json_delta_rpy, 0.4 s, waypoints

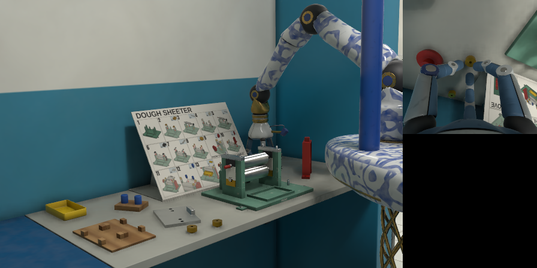R 464 276 46, 0 -1 -100, -41 91 -1, 20, tips 0 -22 144, 14 8 143, -14 8 143. Base. Camera -1122 774 407, 97 -17 -15, -18 -98 -3

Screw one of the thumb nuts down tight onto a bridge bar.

{"arm": {"position": {"x": -0.8, "y": 0.4, "z": -0.3}, "rotation": {"roll": 0.1, "pitch": -0.2, "yaw": -0.1}, "grip": 0.25, "thumb": {"thumb_x": 0.0, "thumb_y": -3.4, "thumb_z": 1.6}, "index": {"index_x": 9.0, "index_y": 4.8, "index_z": 3.5}, "middle": {"middle_x": -9.2, "middle_y": 4.8, "middle_z": 3.4}}, "base": {"forward": 0.3, "left": -0.6, "turn_left": 0.0}}
